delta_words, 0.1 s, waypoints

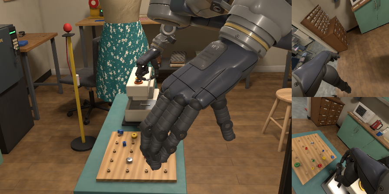R -8 424 1180, 4 99 -13, -94 0 -33, 11, tips 18 28 107, 18 63 109, 7 45 63, -10 43 56, -22 42 51. L 52 210 337, 0 100 0, 95 0 31, 96, tips 15 12 123, 21 -106 124, 4 -106 125, -13 -107 122, -28 -104 102. Base. Camera 661, -2 39 92, 100 4 0

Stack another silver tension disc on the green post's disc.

R left 19 up 27 away 90 cw 2 close 11t499508496i502490495m500500500r500499500l500500500 L left 1 B500500500
